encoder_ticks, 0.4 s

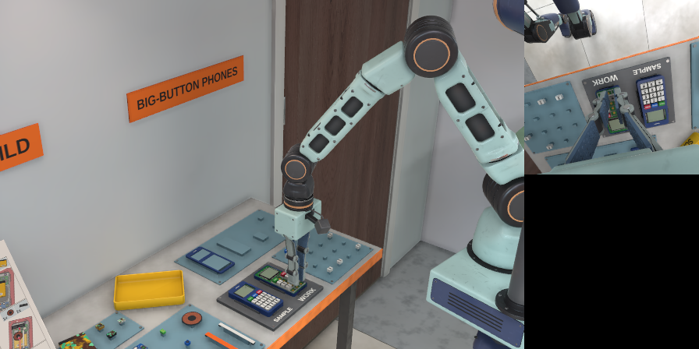R joints -49 30 -11 115 9 36 22, 367 276 57, 0 -1 -100, -17 99 -1, 12. Torso joints 353. Base. Camera -467 1121 898, 67 -59 -44, -66 -75 0
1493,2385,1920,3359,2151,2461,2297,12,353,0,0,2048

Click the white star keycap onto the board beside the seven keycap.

1491,2398,1926,3355,2157,2450,2299,0,353,0,0,2048
